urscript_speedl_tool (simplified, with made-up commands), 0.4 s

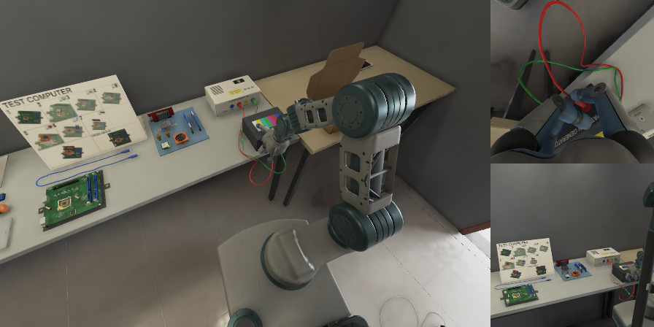R 106 683 542, -15 93 32, -40 -36 84, 74, tips 0 28 121, 10 0 154, 0 121 140, -10 0 154. Base. Camera 731, 0 82 57, 100 0 0

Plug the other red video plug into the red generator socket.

speedl(in_tool([0.000, 0.003, -0.003, 0.00, 0.00, 0.00]), a=5)
rq_move(137)
set_thumb([0.000, 0.000, 0.000])
set_index([0.000, 0.000, 0.000])
set_middle([0.000, 0.000, 0.000])
set_ring([0.000, 0.000, 0.000])
set_base([0.000, 0.000, 0.000])
